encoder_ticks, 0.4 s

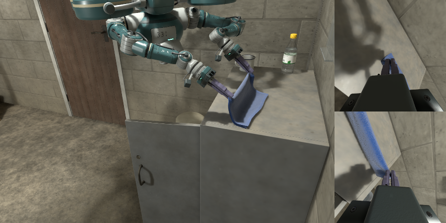R joints 85 3 -107 69 36 -29 1, 521 111 1011, 67 52 -53, 63 -2 78, 4. L joints 57 68 -68 135 32 -106 163, 346 341 1013, 47 52 -71, 80 9 60, 4. Torso joints 609. Camera 1237 -397 1435, -82 29 -49, 36 93 -7
3016,2087,826,2830,2461,1722,2063,4,2693,2819,1269,3581,2411,837,3905,4,609

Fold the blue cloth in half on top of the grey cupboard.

2998,2158,779,2932,2481,1701,2037,6,2638,2813,1282,3587,2549,893,3904,6,609
